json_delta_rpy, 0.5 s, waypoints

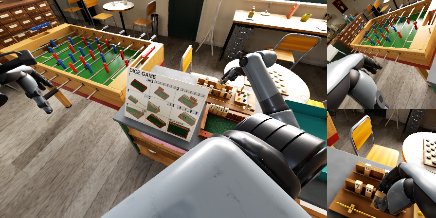R 368 -650 147, 22 44 -87, 49 -82 -29, 9, tips 17 34 123, 25 59 124, 6 58 124, -14 43 57. L 517 123 354, 0 0 -100, -100 0 0, 96, tips 17 13 122, 29 -106 123, 6 -107 125, -18 -107 121. Base. Head -34 54. Camera 111 -41 625, 49 -33 -81, -56 -83 0

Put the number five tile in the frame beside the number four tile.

{"right": {"position": {"x": -151.1, "y": 46.3, "z": -11.1}, "rotation": {"roll": 2.5, "pitch": -3.3, "yaw": -0.9}, "grip": 0.00, "thumb": {"thumb_x": 1.9, "thumb_y": 16.8, "thumb_z": -6.0}, "index": {"index_x": -1.0, "index_y": -7.2, "index_z": -2.7}, "middle": {"middle_x": 0.0, "middle_y": -9.0, "middle_z": -4.2}, "ring": {"ring_x": 0.2, "ring_y": -0.8, "ring_z": 0.5}}, "left": {"position": {"x": -0.3, "y": 0.0, "z": 0.2}, "rotation": {"roll": 0.0, "pitch": -0.1, "yaw": 0.0}}, "base": {"forward": 0.0, "left": -0.1, "turn_left": 0.0}}
